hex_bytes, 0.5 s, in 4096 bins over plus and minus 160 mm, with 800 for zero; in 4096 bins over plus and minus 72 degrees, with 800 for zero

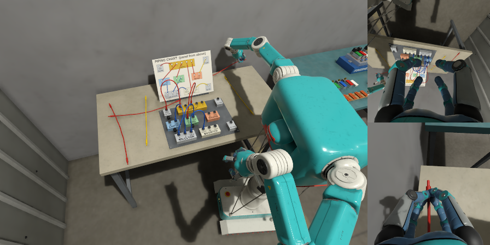R 475 958 1392, 64 73 23, -25 48 -84, 1, tips 0 -3 120, 6 0 123, 0 12 121, -12 0 121. L 185 667 337, -25 86 44, -32 36 -88, 41, tips 0 27 123, 27 0 124, 0 -27 123, -27 0 123. Base. Camera 1075, 1 79 62, 100 -1 0

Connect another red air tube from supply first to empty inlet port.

8057FB7FF800800800FFF800800800800800800800800800800800800800800800800800800ADF800800800800800800800800800800800800800800800
